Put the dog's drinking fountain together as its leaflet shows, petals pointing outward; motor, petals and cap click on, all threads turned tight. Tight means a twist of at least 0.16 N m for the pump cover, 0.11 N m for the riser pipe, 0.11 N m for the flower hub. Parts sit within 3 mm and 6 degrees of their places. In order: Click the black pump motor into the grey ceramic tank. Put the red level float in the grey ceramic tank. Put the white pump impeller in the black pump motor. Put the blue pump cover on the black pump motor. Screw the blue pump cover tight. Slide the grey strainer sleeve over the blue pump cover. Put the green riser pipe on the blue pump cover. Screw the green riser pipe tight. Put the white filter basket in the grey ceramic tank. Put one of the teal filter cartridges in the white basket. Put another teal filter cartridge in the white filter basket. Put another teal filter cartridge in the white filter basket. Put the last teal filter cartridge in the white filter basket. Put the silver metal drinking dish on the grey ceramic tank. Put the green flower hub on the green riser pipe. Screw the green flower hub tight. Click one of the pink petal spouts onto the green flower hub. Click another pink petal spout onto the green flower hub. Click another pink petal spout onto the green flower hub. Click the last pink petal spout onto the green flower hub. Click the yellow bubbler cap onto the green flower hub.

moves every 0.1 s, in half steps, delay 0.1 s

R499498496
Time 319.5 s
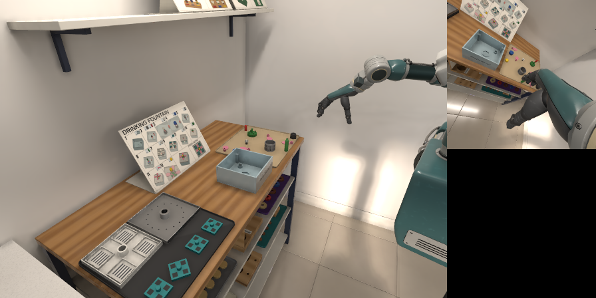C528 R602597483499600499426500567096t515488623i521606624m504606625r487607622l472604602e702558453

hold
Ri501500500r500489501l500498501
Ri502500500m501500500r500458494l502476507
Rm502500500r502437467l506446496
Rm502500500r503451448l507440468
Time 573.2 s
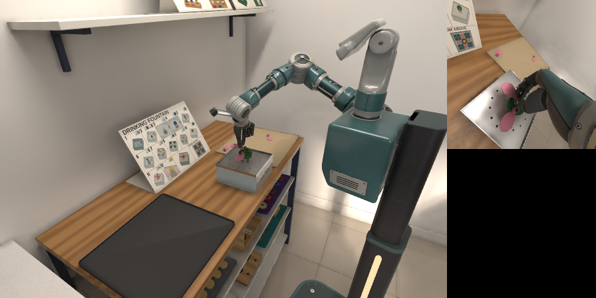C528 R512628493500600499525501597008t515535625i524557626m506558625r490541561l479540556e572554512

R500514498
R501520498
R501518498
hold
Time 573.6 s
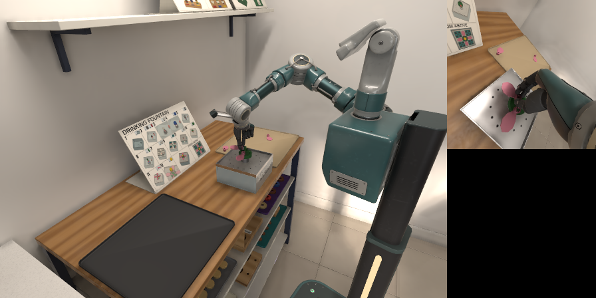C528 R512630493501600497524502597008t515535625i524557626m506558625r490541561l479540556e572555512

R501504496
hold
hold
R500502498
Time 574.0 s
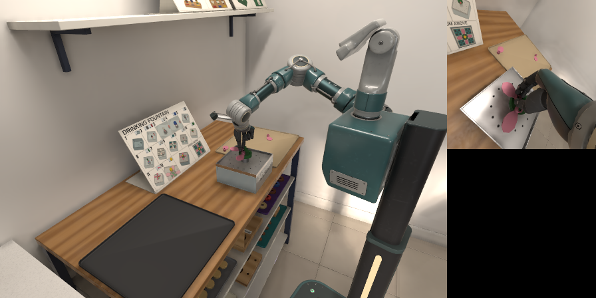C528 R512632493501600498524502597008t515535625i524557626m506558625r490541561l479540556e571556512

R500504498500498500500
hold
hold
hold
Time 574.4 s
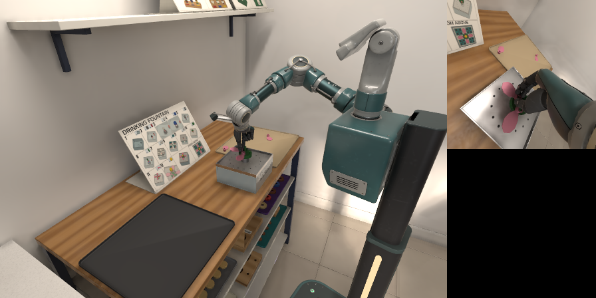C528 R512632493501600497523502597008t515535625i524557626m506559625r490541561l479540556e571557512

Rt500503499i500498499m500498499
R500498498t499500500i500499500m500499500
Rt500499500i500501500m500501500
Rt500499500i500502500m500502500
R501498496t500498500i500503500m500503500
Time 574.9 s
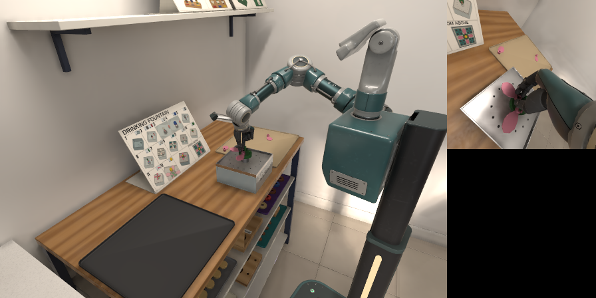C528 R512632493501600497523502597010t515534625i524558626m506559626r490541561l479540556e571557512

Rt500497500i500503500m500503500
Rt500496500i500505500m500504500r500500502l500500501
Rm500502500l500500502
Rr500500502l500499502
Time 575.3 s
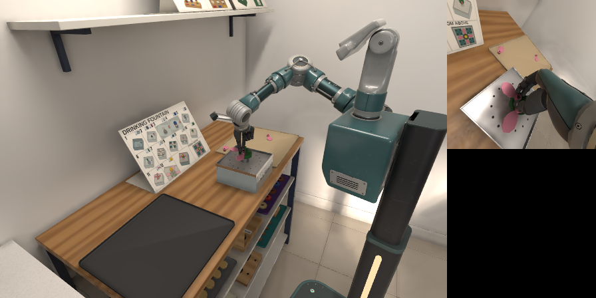C528 R512632493501600497523502597017t515531625i524562626m506563626r490541561l479540556e571557512

Rr500500502l500500502
R500492498t500500499r500500502
R500480498t500504500i500498500m500498500r500499503l500500502
R501480498t500507500i500494500m500494500r500499502
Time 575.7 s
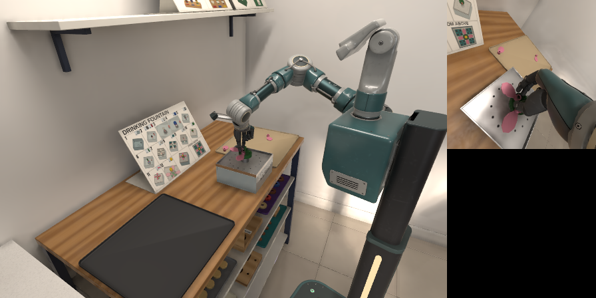C528 R512631493501600497523502597020t515529625i524564626m506564626r490541565l478540559e571556512

R501488496t500506500i500494500
Rt500506500i500494500m500494500
Rt500506500i500494500m500494500
Rt500506500i500493500m500494500
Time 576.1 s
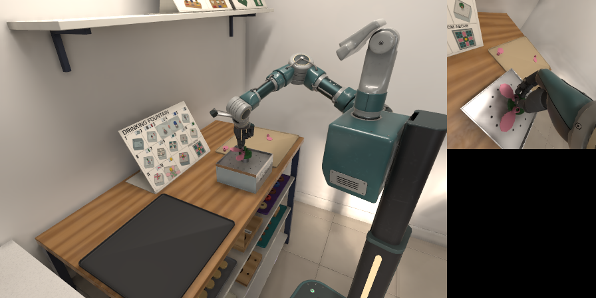C528 R512629493501600497523502597005t515537625i524557626m506557626r490540566l478539560e572555512

Rt500504499i499496499m500498499
Rt501513495i498492497m500494497r500500499l501500499
R501504498t503525488i497488494m499488493r500500497l501500497
R504514499i497488495m499488494
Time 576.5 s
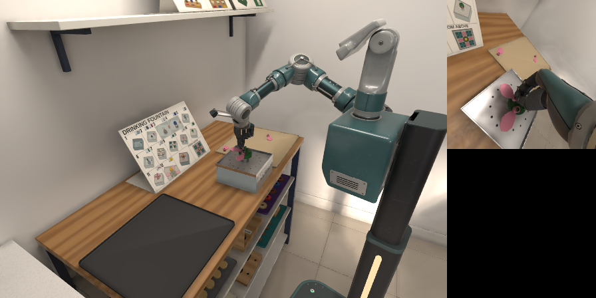C528 R512629493501600497523502597000t515543624i523551625m506552625r490540566l479539560e572555512

R504520499t502514495i498493497m499493497r500500497l501500497
R501524498t501504499i499498500m499498500r500500497l501500497
R503530497t501501499i500501500m499500500r500500497
R503540497498500499500t502510496i499496499m499496498r500500497l500500498e492516500
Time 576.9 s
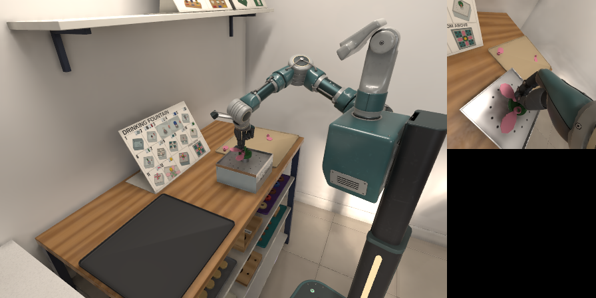C528 R512631493500600498523502597000t515544624i523549625m506551625r491540561l479539555e572556513

R503542497t504524488i497490495m499489494r499501498l500501499
R503540495t505535481i495485492m499484490l500501499
Rr500501498l500501498
Ri495486493r500501498
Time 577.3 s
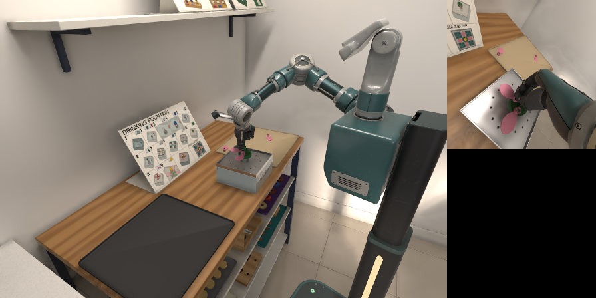C528 R512631494498600498524502597000t515545623i524548624m505548623r490540559l479540554e572556513

Rt505529483i495489495m499487492l500501498
Rt504524487i496492497m500489494r500501499
R500520492t504525486i496491496m499488493r500501499
R501496494t504526485i496490495r500502499
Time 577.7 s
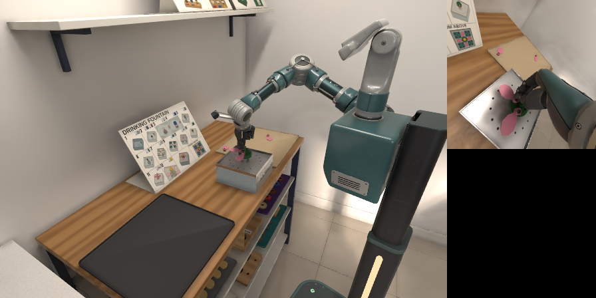C528 R512631494498600498524502597000t515549622i523546623m506549623r490541557l478541551e572556513

R503476495t505527484i496489494m499487492
R505454497500498498500i496487493m498486492
R512454507500490500500t503519489i496492495m499491494r500499501l500500501
R517470527500480502500t501499498i498506500m500505499r500498504l500499503
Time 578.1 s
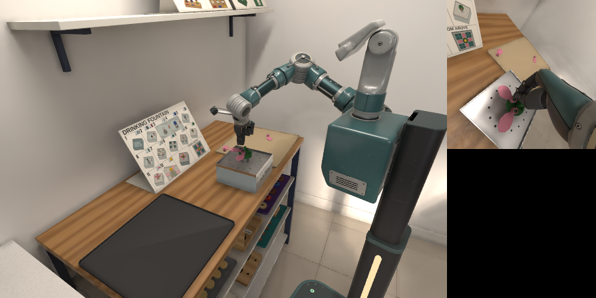C528 R512625494501600497522503598000t515549622i524547624m507549624r490543556l478541551e573554513

R523490544500472502500t499480502i501518502m499515501r499499506l501498507
R527502555500466500500t498476503i500515502m498517503r500499504l500499504
R528510557502462500500i501514502e568502544
R528514557502462501500t500490501m499506501r500500502l500500502e571504541
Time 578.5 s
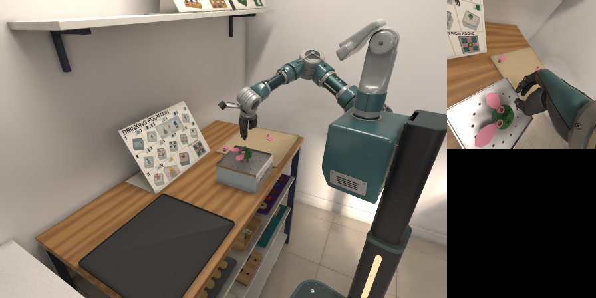C528 R517624504501600497500503600018t515531624i524563626m507565626r490541562l478540557e584552520

R527516555500462502500i500503500r500500502e575512542
R528518557500462502500r500500502e577520542
R528520559500464502500r500500502e578524537
R528520557500464502500t500501500i499500499m501499499l501500501e580526533
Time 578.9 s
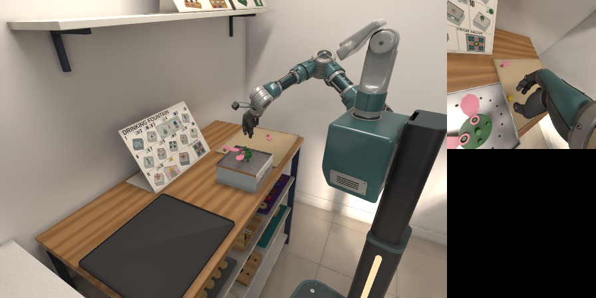C528 R523627517500600497472503596028t515525624i525567626m506568626r490541564l478540559e600554528

R530520557500462502500r500499501e582528528
R530520557502462501500r500499501l500499501
R528520557502462501500
R528520557500464500500
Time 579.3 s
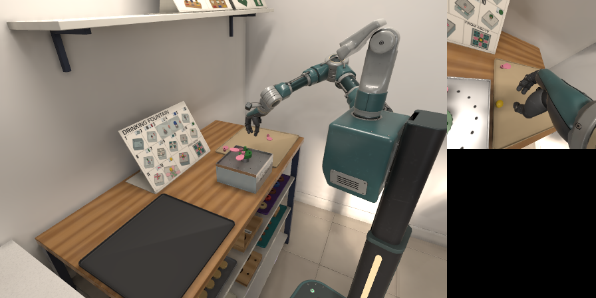C528 R529632530500600498447502585026t515526624i524567625m507567625r490540566l479539560e617559534

R528520559500464502500
R530520559500462502500
R530520557502462501500e564528502
R528520557502462501500e551522498
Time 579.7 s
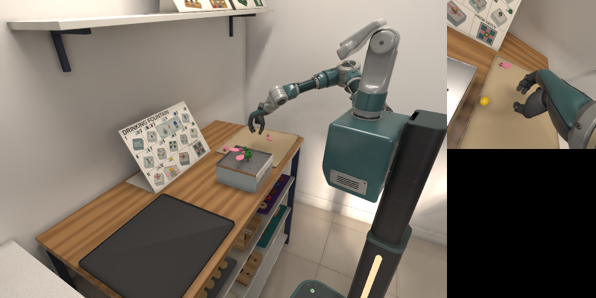C528 R535636543500600498426501567026t515526624i524567625m507567625r490540566l478539560e633567537

R528518557500462502500
R528518557500464502500
R530520557502464500500e533540501
R528520557502462500500
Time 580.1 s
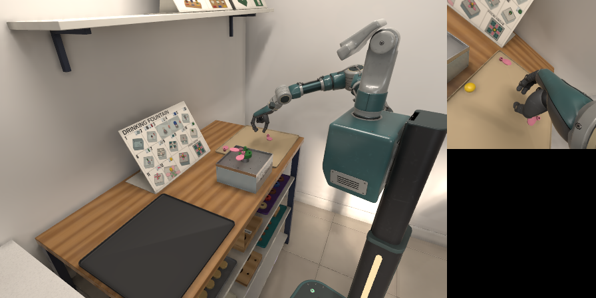C528 R540640555499600498411500545026t515526624i524567625m507567625r490540566l478539560e642572536

R528520557500462502500
R528518557502462501500
R530520557502462500500
R530520557502460500500
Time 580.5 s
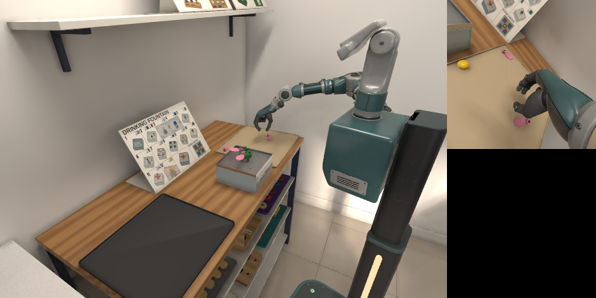C528 R545644567499600498403500522026t515526624i524567625m507567625r490540566l478539560e646579537

R530520557502460500500
R528520557502462500500
R527522555502462500500
R527524553502462501500
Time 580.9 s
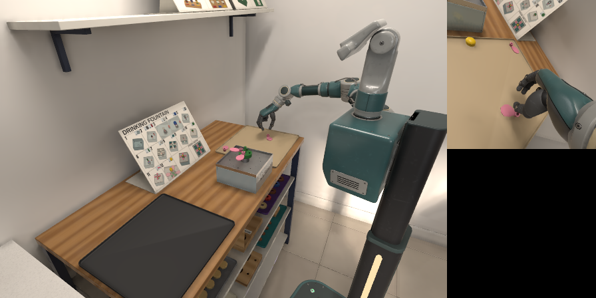C528 R551649580500600499400500494026t515526624i524567625m507567625r490540566l478539560e642586538

R523524544500468502500
R518522533500476500500
R510512516502486500500
R503504503e482502500
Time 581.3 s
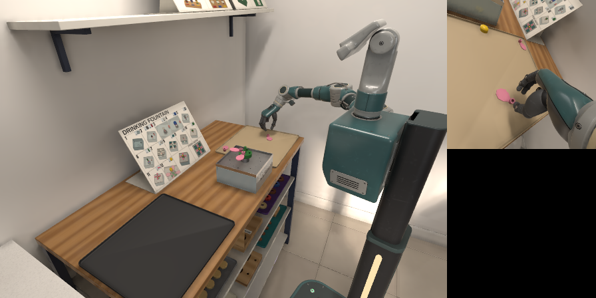C528 R556654590499600499404498472026t515526624i524567625m507567625r490540566l478539560e631592540

Re490498500
hold
hold
R501508496
R501518496500502498500
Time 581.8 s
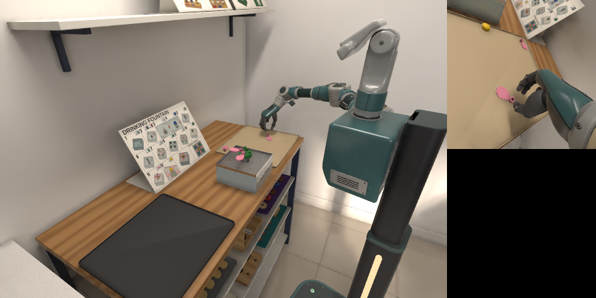C528 R556655591499600499405499469026t515526624i524567625m507567625r490540566l478539560e630592540

R501526496
R501528496m500499500
R501526496t500504500i500496500m500496500
R501520496m500496500
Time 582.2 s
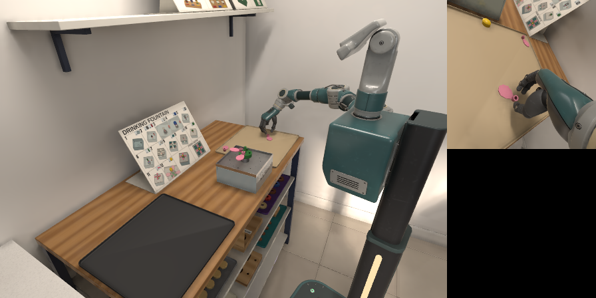C528 R556660591500600499405499470026t515526624i524567625m507567625r490540566l478539560e629594540

R501512496i500496500m500495500
Rt500503500i500496500m500495500
Rt500503500i500496500m500495500
R499498496t500503500i500496500m500495500
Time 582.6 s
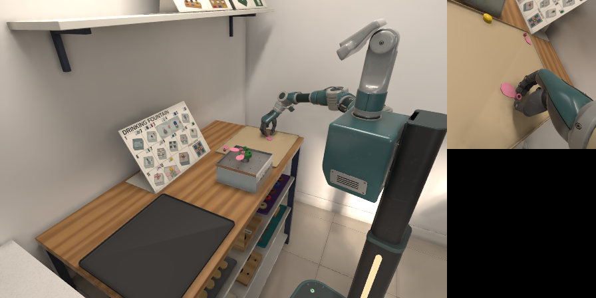C528 R557663591500600499405499470016t515531624i524562625m507561625r490540566l478539560e628596539

Rt500503500i500496500m500495500
Rt500501500i500496500m500495500
Rt500499500i500496500m499500500
Rt500501500i499500500m499498499
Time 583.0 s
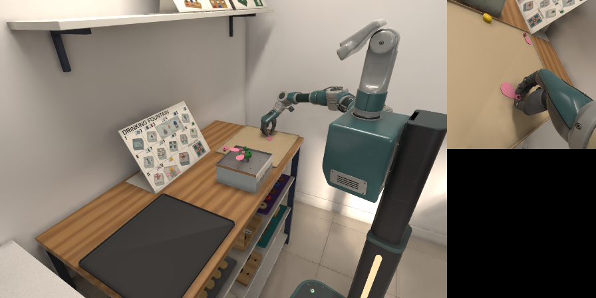C528 R556663591500600499405499470010t515533624i524558625m507557626r490540566l478539560e628596539

Rt500506499i499500500m500497499r500501498l501501498
Rr500500497l501500497
Ri500498499r500500497l501500497
Rr500500497l500500498
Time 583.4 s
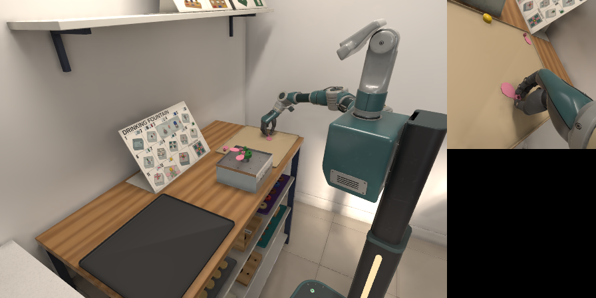C528 R556663591500600499405499470009t515533624i523558626m507556626r490540564l479539558e628596539

R500490492l500501498
R497470488r500501498
R492452473502494501500
R483442446502484501500e525468500
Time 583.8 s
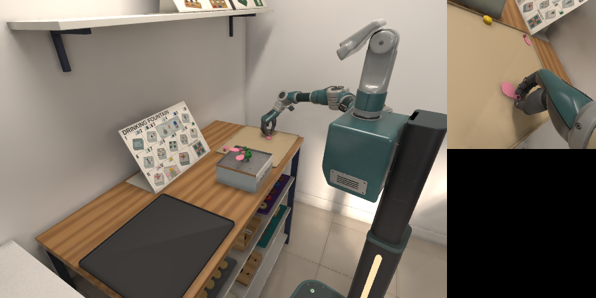C528 R556661590500600499405499470009t515533624i524557625m507556626r490541561l479540555e629595540

R474444422500478500500e522464499
R469448409500474498500
R467456403500472498500
R467460401498472500500
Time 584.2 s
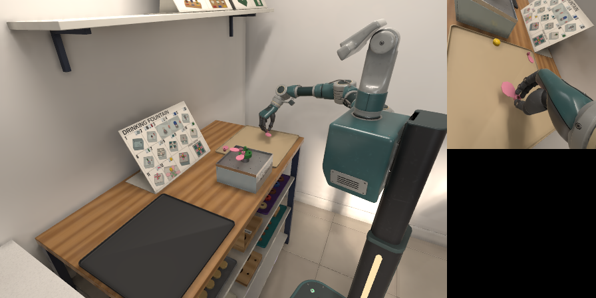C528 R551649576500600500410500457007t515534624i524557625m507555626r490541561l479540555e635587539

R467462401498472500500i500499500m500498499e496486501
R467462401500472500500t500498501i500501501m500499500r500499505l500499504e492480500
R465460401500472500500t500502501i500497501m500497501e482484502
R464462399498472500500t500503501m500498501e478486501
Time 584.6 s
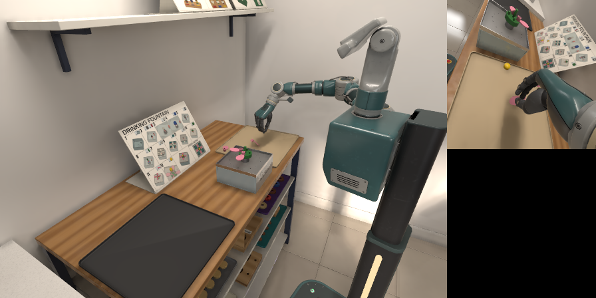C528 R545641556500600501421500439002t515537624i523556625m507552625r490540562l479540556e635583539

R464462399498472500500t500505500i500494500l500500501
R467462401500470500500i500498499
R476470423500478500500t500505498i500496498m499498498r500500499l500500499
R489486461500490500500t500504499m500498499r500501498l500501498
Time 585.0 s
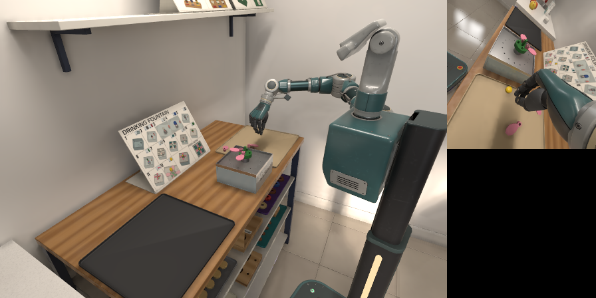C528 R538635538500600500433500426000t515540625i524552626m507551626r490540566l479539559e630580539

Rt500505498m500498499
Rr500500497l501500498
R501500496500500500500t501505499r499500498
Rt501505499l500500499
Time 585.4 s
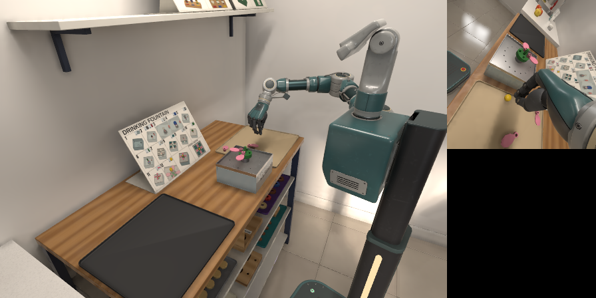C528 R536632531500600501439500421000t515540624i523548625m507550625r491541563l479540557e629580539

R499498496r500501499l500500499
Rt501504499i500501500
Rr500500501l501500500
Rl500500501
Rl500500501
hold
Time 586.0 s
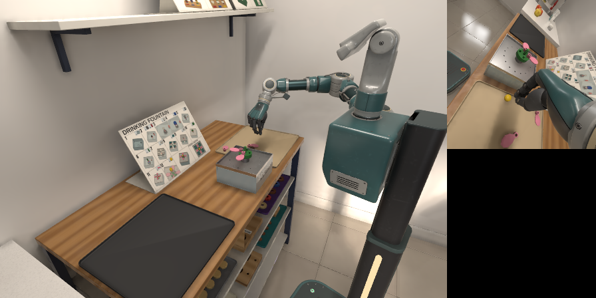C528 R536632531500600501439501421000t515540625i523548625m507550625r490541562l479540556e629580539

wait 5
Rt500504498
hold
Rt500505498
Ri501503501
Rt500502500i501508502m500498498
Rt500488503i503522505m498491488
Rt500471504i497540503m498487471r500500501
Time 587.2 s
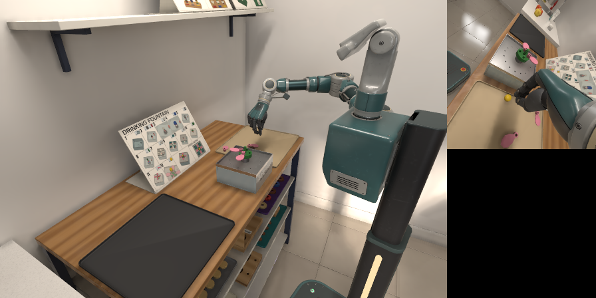C528 R536632531500600501439501421000t515539625i524551626m507549624r490541563l478540557e629580539

Rt498460500i494547498m499493459r500500502l500500502
Rt501467498i491535495m501503466r500500502
Rt501476496i494519495m502506482r500500502
Rt501486497i497509497m501503494l501500501
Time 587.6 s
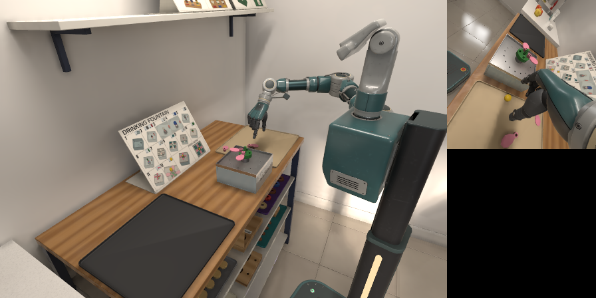C528 R536632531500600501439501421058t514498626i517600626m505541578r490541565l478539558e629580539

Rm501501498
Rt500502501i499498501
R498494500501508498500t500510501i499492502
R497486505503518493500t500515501i500489501
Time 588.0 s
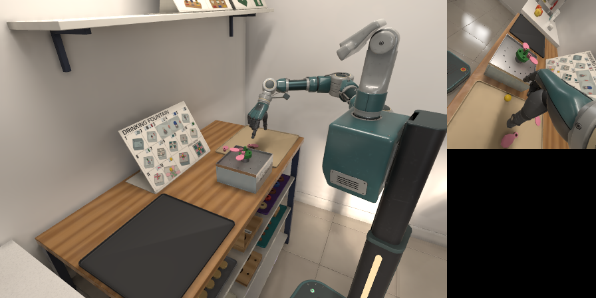C528 R536632531500600501439501421068t515490624i515603624m506543575r490541566l479539559e629580539

R494488508502528491500t500511500i500487500
R492496510504532489500i500489500
R493502512504534489500i500488500
R493504512506534488500t500502498i500487500
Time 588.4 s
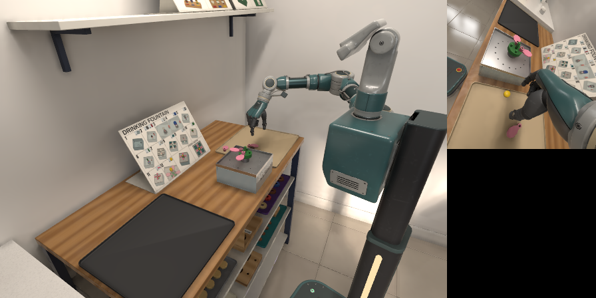C528 R535630533508600502424507435046t515504625i515587625m506543575r490541566l479539559e628578539

R494508512506534488500t500508500i500489500e493482497
R493508512507536488500t500512500i500489500
R493508512507536488500t500511500i500495500
R492510510509534488500t500510500i500495500
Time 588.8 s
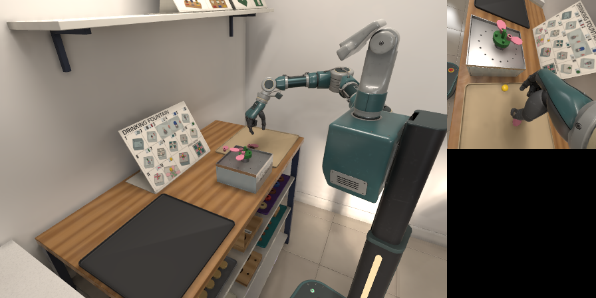C528 R534632536516599502412515455033t515511625i515574626m506543575r490541566l479539559e627574539

R494510512510534489500t500509500
R493510512510534489500t500501500i500494499m500500499
R494512512512534489500t500499500i500499500e478478495
R493512512512532489500t500500499
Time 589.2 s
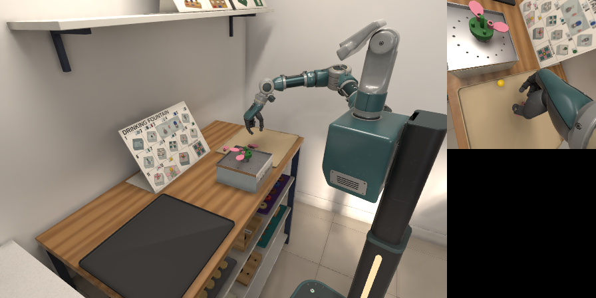C528 R533634539525597503405525479020t515521625i515568625m507543574r490541566l479539559e624571538

R493510512514532489500t500506499i500497499m500500499r500500499l500500499
R493512512514532489500t500501500i500501500m500500501r500499501l500500501
R493512512514532489500t500501500i500499500m500500501l500500501
R494514512516532490500t500502500i500498500m500500499r500500499l500500499
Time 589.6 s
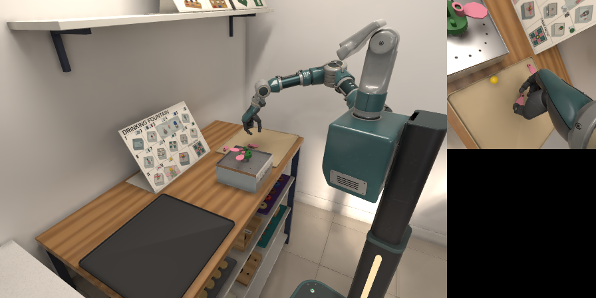C528 R531638543535593505407535508018t515523624i515568625m507543574r490540566l479539559e618566537

R494514512516532490500m500500497r500500497l500500497
R492512510516532490500t500499500i500502500m500501500r500501500l500499500e460484489
R493512512518532490500t500500501r500500502l500500501e457492490
R493514512518530490500r500500502e457508493
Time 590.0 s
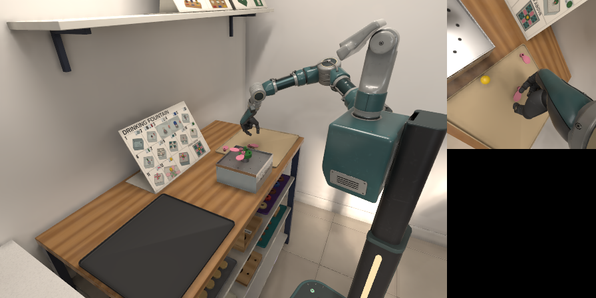C528 R530640546543590505413539531015t515524624i515566625m507543572r490540564l478539558e611563535

R494516512518530488500t500501500e457512493
R493514512520530489500
R492514510520530489500e452512489
R492514510520530489500e455522490
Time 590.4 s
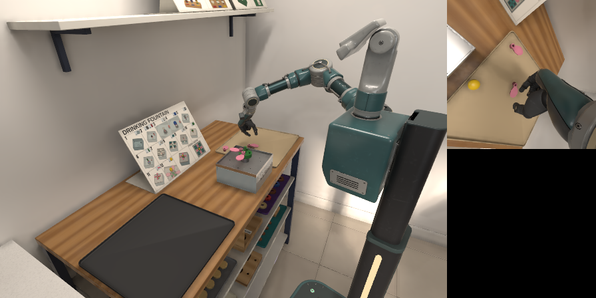C528 R529644550552585507428539557017t515525624i515569625m507544574r490540566l478539559e602564533

R494514512522528489500e452524489
R494514512524528490500
R494516512524526490500
R493516512522526491500e451532485
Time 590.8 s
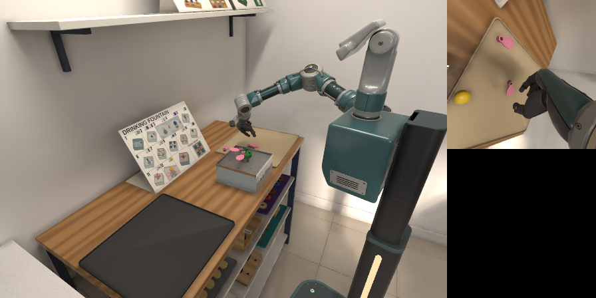C528 R528647553560580508445533577017t515525624i515569625m507544574r490540566l478539559e592568530

R493516512524526488500e451540483
R494518512524528488500
R494516512526526490500
R494516512526524490500
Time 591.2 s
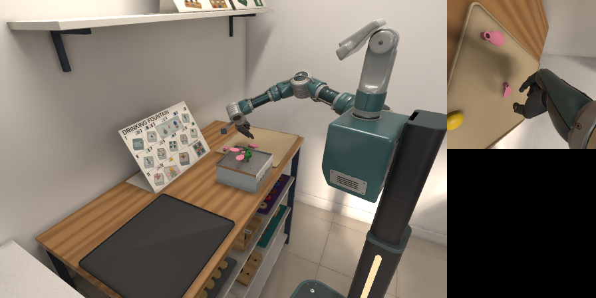C528 R527651556567574508465523591017t515525624i515569625m507544574r490540566l478539559e581574526

R493518512526524490500
R493518512527524492500e452558468
R494518510525518492500e465564475
R499518506519514494500e472558478
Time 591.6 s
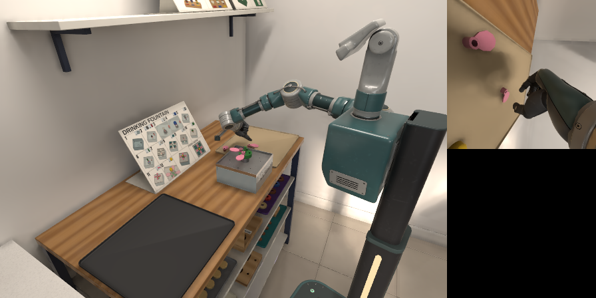C528 R525654559573567509482507598017t515525624i515569625m507544574r490540566l478539559e571583520

R500512502511508495500e479538482
Re488520491
hold
hold
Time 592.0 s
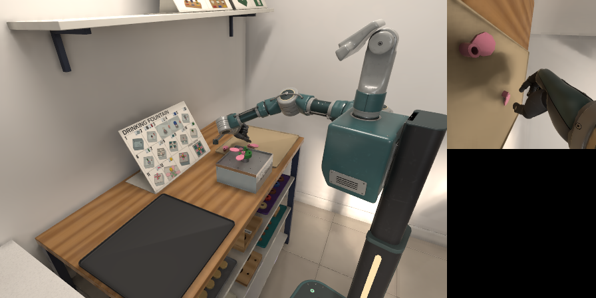C528 R525656560576565509487500599017t515525624i515569625m507544574r490540566l478539559e567591517

hold
hold
R501510496
R503522493500502500500
R501530494
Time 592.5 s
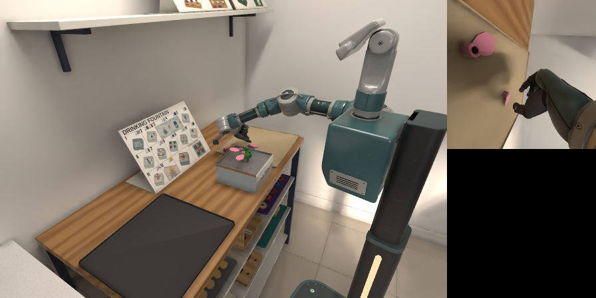C528 R525657560576565510487500599017t515525624i515569625m507544574r490540566l478539559e567591517

R499528496
R501528498
R503524497
hold
